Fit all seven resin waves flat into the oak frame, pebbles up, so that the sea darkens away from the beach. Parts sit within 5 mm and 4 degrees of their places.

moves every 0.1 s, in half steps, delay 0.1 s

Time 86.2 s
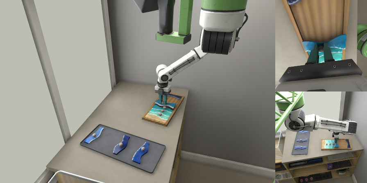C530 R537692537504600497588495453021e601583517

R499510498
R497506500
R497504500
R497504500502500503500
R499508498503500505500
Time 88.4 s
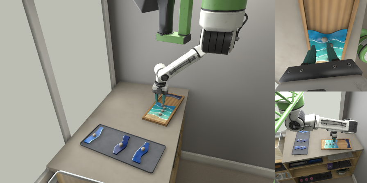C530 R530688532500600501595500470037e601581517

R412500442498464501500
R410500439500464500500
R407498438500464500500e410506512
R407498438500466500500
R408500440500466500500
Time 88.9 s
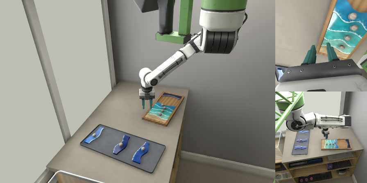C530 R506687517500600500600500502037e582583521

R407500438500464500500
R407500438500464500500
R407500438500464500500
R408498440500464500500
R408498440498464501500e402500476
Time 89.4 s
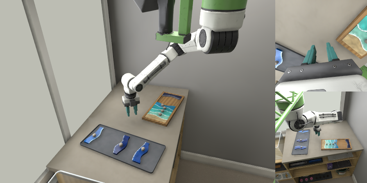C530 R482688501500600500594500534037e556586519

R409500437498464501500e403498470
R407498438501464502500
R407498438501466502500
R408498440500466500500
R408500440500464500500
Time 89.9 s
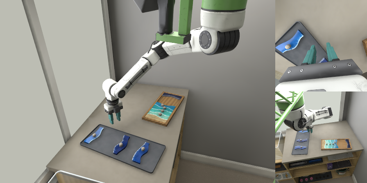C530 R458688485500600500578500563037e530586510

R408498440500464500500e411498436
R415500442501464502500e419498434
R425500450500466503500e433500437
R443502462498470501500
R457502474500476500500
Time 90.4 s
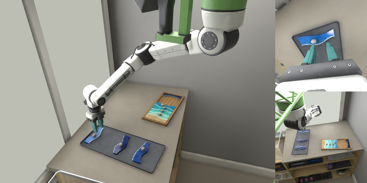C530 R436688470500600500554500584037e509587494

R475502486500486500500
R490500493501494502500
hold
hold
R500498500500500500500
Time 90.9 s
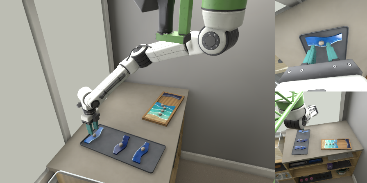C530 R431688467500600500546500589037e503587487

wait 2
R500510503
R499520506
R500530503
R501532502500498500500
R500530500
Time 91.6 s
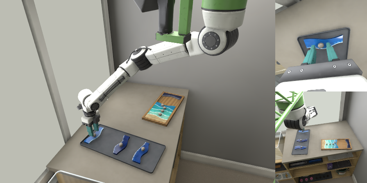C530 R431693468500600500546500589037e503590485

R500522500500500500475
R500512500
R500506500
hold
hold
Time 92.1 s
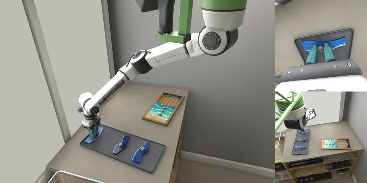C530 R431697468500600500545500589022e503593482

hold
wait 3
R500488500
R503474500
R505460504500504500500e504470529
R510454507500510500500
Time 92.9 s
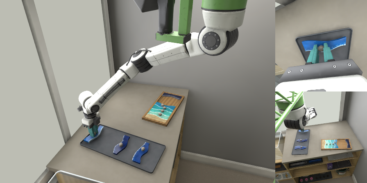C530 R431694468500600500546500589021e503592484

R524460517500518500500
R541472530500526500500
R560486543500532500500
R573494551499532498500e565492564
R584500556499532498500e575492565
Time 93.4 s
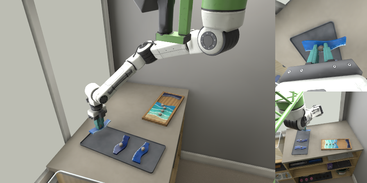C530 R441687475500600500564500577021e511586497

R586500559500532500500e580494561
R587500561500532500500e586498556
R587500561500532500500e589498550
R590500561499532498500e590496544
R588498563499532498500e591492539
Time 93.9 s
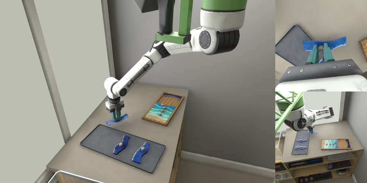C530 R464687491499600500583501556021e533585512

R588500563500532500500e589494533
R587500561500532500500
R587500561500532500500
R587500561502532499500
R590500561502532499500
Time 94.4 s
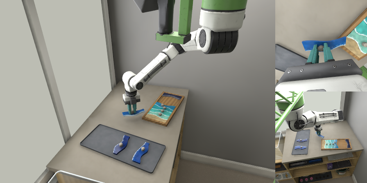C530 R487687507499600500596501529021e558584520

R589498560499532498500
R588498563499532498500
R587500561500530500500
R587500561500530500500e580486495
R587498561500532500500e571484494
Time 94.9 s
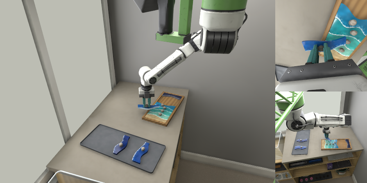C530 R511687523500600500600500500021e581582522

R588498563502532499500e569486490
R587500561500532500500e567488487
R582502557501532502500
R573502551502532503500
R559506542502530503500
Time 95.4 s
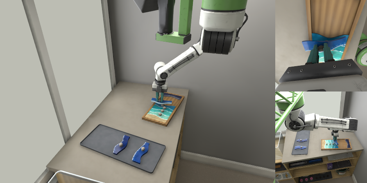C530 R533687539499600501596501471021e599579519

R543510533502528506500
R527514520502520506500
R514514510502514503500
R505512504
R501510502
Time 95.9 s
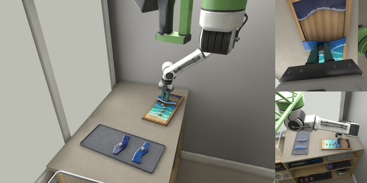C530 R541690545495600503588505453021e608582514

R500506500
hold
R500500500
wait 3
R500502500498500501500
R499508498
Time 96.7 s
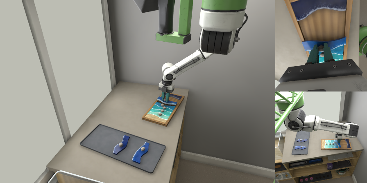C530 R542691545495600503588505453021e607583514

R499510498
R499510498
R502506499
R503504498e506514491
R502506496499500498500e505520489
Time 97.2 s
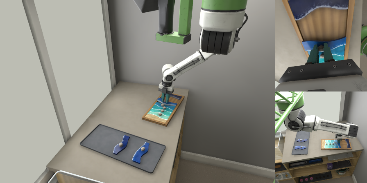C530 R541694545495600502588505453021e607584514

R500508497497502495500e495520493
R499510498495502493500
R498510497497500495516
R499506498
hold
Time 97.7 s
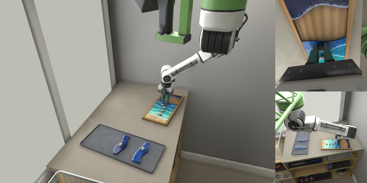C530 R541696545498600500588501453021e605588513

R500500500500500500500
hold
hold
hold
hold
R500490500
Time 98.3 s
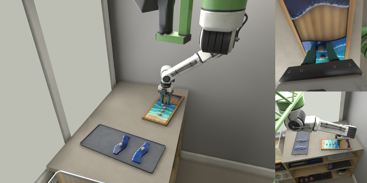C530 R541696545499600499588501453037e605588513

R500480497
R499468496502506499500
R496464488500512497500
R489468471500522497500
R481476452500532500500
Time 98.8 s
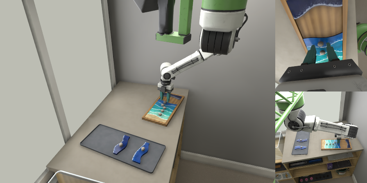C530 R541690543500600500585500447037e607586513

R473488431500538500500
R467496415500538500500
R462502404500538500500
R460500398500538500500
R461500396500538500500
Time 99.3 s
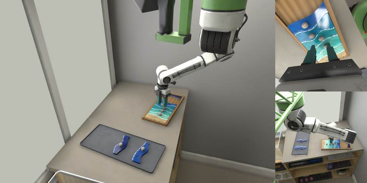C530 R533688522500600500563500422037e610593508

R461500396500538500500
R459500397500540500500
R459500397500540500500
R461500396498538501500
R461500396498538501500
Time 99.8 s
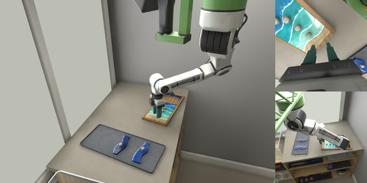C530 R521687492500600500528501404037e605612497

R459500397500538500500
R459500397499538498500
R461500396499538498500
R462500397500538500500
R461500396500538500500
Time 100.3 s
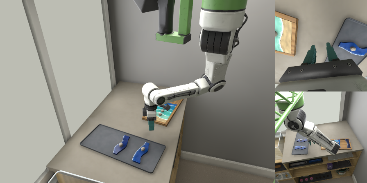C530 R511687467500600500497500400037e596626486

R460500398500538500500e445540453
R463502406500540500500e440526474
R468502417500538500500e444518483
R475502434500532500500e455512488
R482502454500524500500e465506493
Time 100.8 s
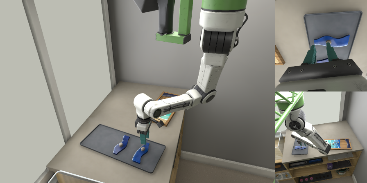C530 R502688443500600500464500407037e581635475

R489502474500516500500e480500502
R495502486498508501500e489498508
Re496498508
hold
hold
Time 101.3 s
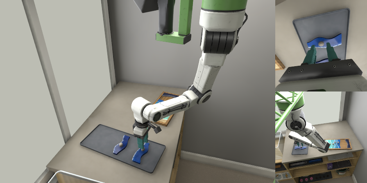C530 R500688438500600500454500411037e576636475

hold
R500508500
R500520500
R500530500
R500534500
R500530500
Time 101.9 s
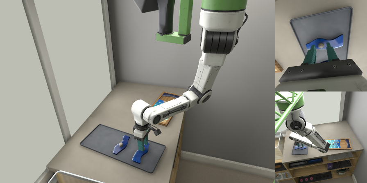C530 R500693438500600500454500411037e576636475

R500522500500500500475
R500512500
R500506500
hold
hold
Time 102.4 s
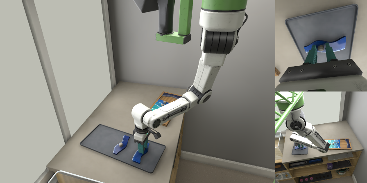C530 R500697438500600500454500411026e576636475

hold
hold
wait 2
R502488499
R500474500500498500500
R501462504500496500500
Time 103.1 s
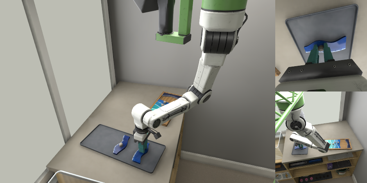C530 R500697438500600500454500411021e576636475

R505456511500490500500
R512462528500480500500
R519474548500472500500
R527486569500468500500
R533494585500466500500
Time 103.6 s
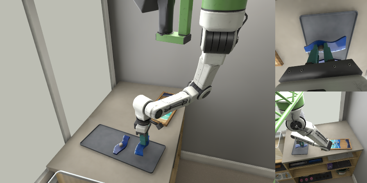C530 R502688444500600500467500406021e578632483

R538498596500466500500
R540500599500466500500e551434562
R542500600500468500500
R542500600500468500500
R540498602500466500500
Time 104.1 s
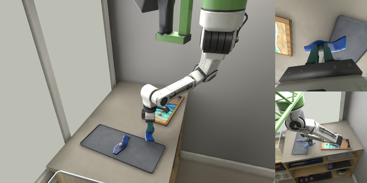C530 R512687468500600500497500400021e590615500

R540498602500466500500
R540498602500466500500
R542500600502468499500
R542498600502468499500
R540498602500466500500
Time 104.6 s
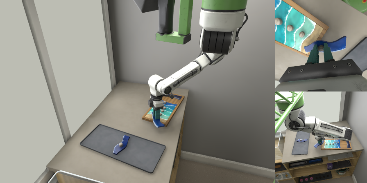C530 R523687495500600500528500404021e600596511

R540498602500466500500
R540498602500466500500e520454511
R540498602500466500500e521472502
R542500600500466500500e522484497
R539500600500466500500e515490497
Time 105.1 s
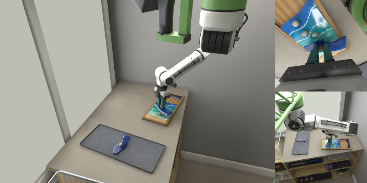C530 R533687522500600500555500417021e605582515

R540500599500466500500e503480505
R539500593502466499500e491476511
R534500586500466497500e492494506
R528506568497468495500e487508502
R522512548497472495500
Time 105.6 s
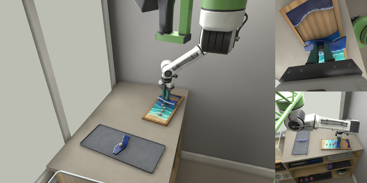C530 R543687547501600500578499437021e605578516

R514512530499478496500
R509514516499484496500
R505512507499492498500
R500510503
R500506500
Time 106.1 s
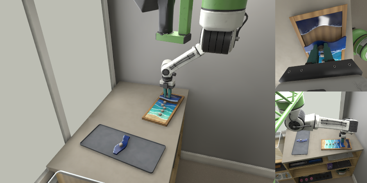C530 R547691555504600498588495452021e601580517

hold
hold
hold
R500504500
R499508498497498500500
R499510498
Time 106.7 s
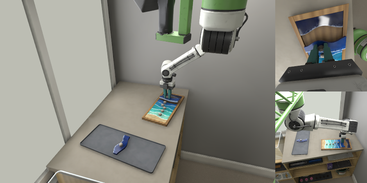C530 R547692555504600498588495452021e601581517

R500510500500500500500
R498508501
R496504501
R496504501502500503500
R499506498503500505500
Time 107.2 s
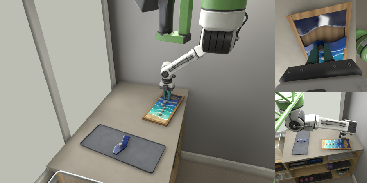C530 R546695555504600497588495453021e600583517

R498508497505500507500
R499508496502500506516e516516488
Re512516489
R500502500501500502500
hold
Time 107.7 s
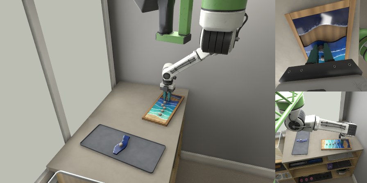C530 R546696554500600499588500453021e602586515

R502500499
hold
hold
hold
R500490500
R500480500
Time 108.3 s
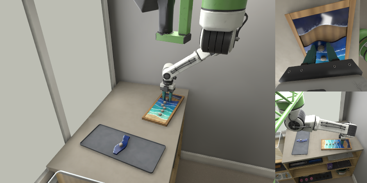C530 R546696554499600500588500453037e603586515

R498468497500504500500
R493462490500510500500
R483468475500518500500
R472478461500528500500
R458488441500532500500e500508497
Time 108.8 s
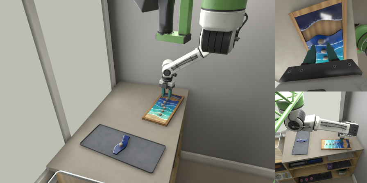C530 R544689551499600500583501444037e606582515

R449496428500532500500
R444500417499532498500
R440500415499532498500
R439500413500532500500
R439500413500534500500
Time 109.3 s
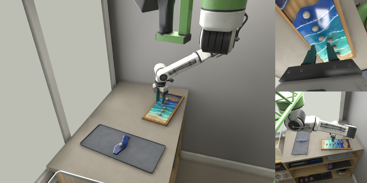C530 R530687531500600500563500423037e604588513

R440500412500534500500
R439500413500532500500
R439500413500532500500
R440500415500532500500
R440500412500532500500
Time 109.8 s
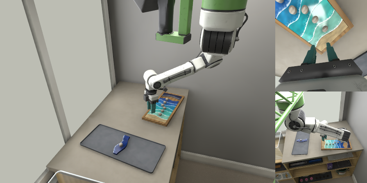C530 R513687508500600500537500407037e596602509

R440500412500534500500e448550475
R439500413500534500500
R440500415498532501500
R439500413498532501500
R439500413500532500500
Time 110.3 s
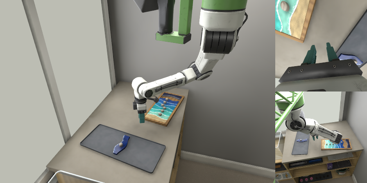C530 R496688483500600500505500400037e579619499

R440500412500532500500
R442500414501532502500
R440500415501532502500
R440500415500532500500
R445500422500532500500e436528445
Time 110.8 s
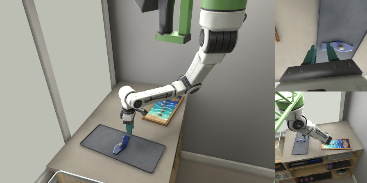C530 R481688462500600500479500402037e565629487

R452502431500532500500e445522450
R462502446500528500500e458516458
R473502458500522500500e471512466
R484502477501512502500e485506482
R493502490501506502500e494502492
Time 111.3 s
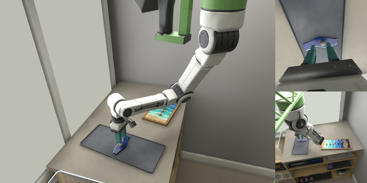C530 R471688447501600500455501411037e551634474

R498500497
hold
hold
hold
R500508500
R500518500
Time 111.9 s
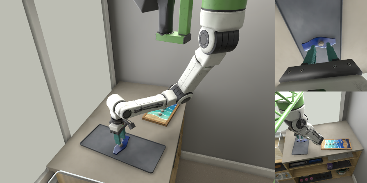C530 R470689447500600500454500411037e551634473

R499528498
R500534500
R502530499
R500522500500498500475
R500512500
